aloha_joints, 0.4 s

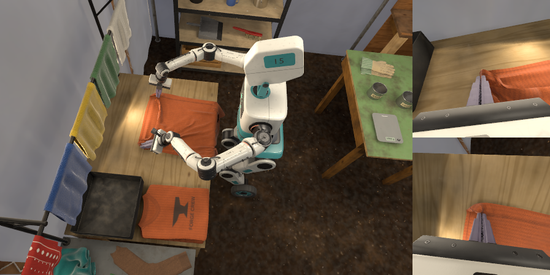R joints 87 18 -86 57 79 -83 -49, 647 -152 843, 19 -1 -98, -98 3 -19, 2. L joints 98 39 -119 92 -135 42 78, 675 209 832, 72 -6 -69, -7 -100 1, 3. Torso joints 282. Base. Camera 330 866 2304, -1 -46 -89, -99 -9 6
[1.714, 0.681, -2.084, 1.614, -2.351, 0.733, 1.370, 0.02, 1.520, 0.321, -1.502, 0.992, 1.376, -1.444, -0.864, 0.02, 0.282, 0.000, 0.000, 0.000]

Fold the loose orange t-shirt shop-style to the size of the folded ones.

[1.715, 0.680, -2.084, 1.612, -2.349, 0.735, 1.369, 0.00, 1.560, 0.391, -1.533, 1.087, 1.367, -1.400, -0.742, 0.01, 0.281, 0.000, 0.000, 0.000]
